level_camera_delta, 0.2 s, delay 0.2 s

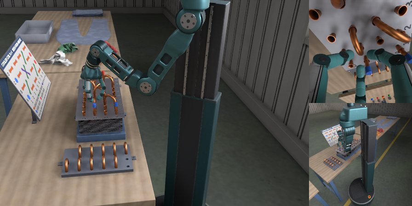R -269 681 1354, 6 98 -20, 75 -17 -64, 30, tips 0 -23 152, 20 12 152, -20 12 153. Base. Camera 869, 1 46 89, 100 -3 0

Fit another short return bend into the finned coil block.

R542484456509510503500t500500500i500500500m500500500 B500500500
